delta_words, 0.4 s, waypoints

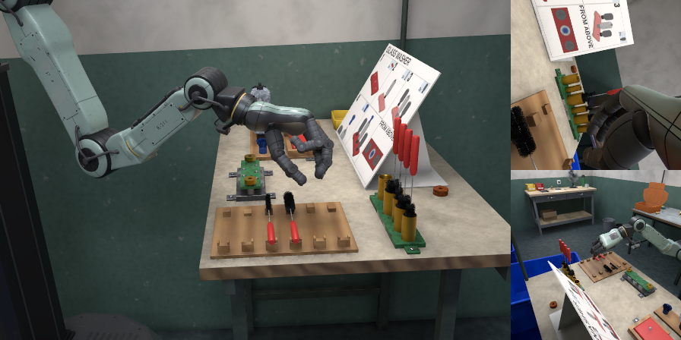R 87 381 913, 35 75 -56, 93 -23 27, 19, tips 19 37 148, 31 75 150, 8 75 150, -14 49 79. Base. Camera 1349, -2 38 93, 100 5 0

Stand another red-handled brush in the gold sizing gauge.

R left 58 down 33 near 40 tipaway 25 cw 4 tipleft 5t500500500i500499500m500499500r500500500 B500500500
